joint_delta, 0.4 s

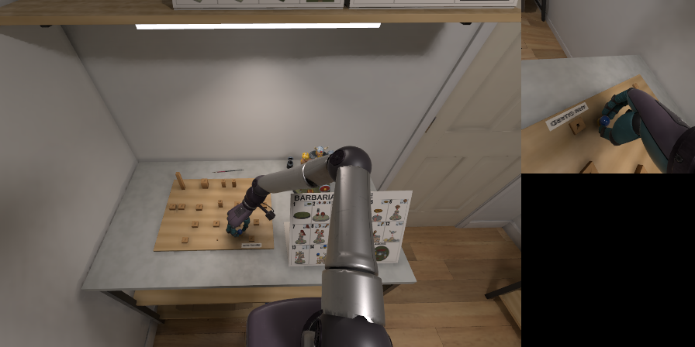R joints 12 80 41 81 -11 41 -106, 476 221 38, 0 0 -100, -48 88 0, 19, tips 15 30 124, 24 65 125, 6 64 125, -10 40 66, -21 39 59. Torso joints 856. Base. Camera 22 152 900, 66 -2 -75, -3 -100 0

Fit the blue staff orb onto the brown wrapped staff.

R500500500500500500500482t500505499i500497500m500496499r500500500l500500500
